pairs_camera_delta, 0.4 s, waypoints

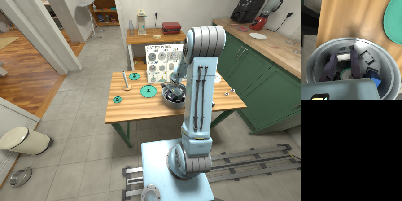R 126 -38 742, -33 75 57, -61 -63 48, 35. Base. Camera 1490, 0 -60 -80

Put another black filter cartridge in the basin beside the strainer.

position x=+0 y=+8 z=+10 rotation rx=-0.4 ry=-0.7 rz=-0.1 grip=-9 | base forward=+0 left=-1 turn_left=+0.0
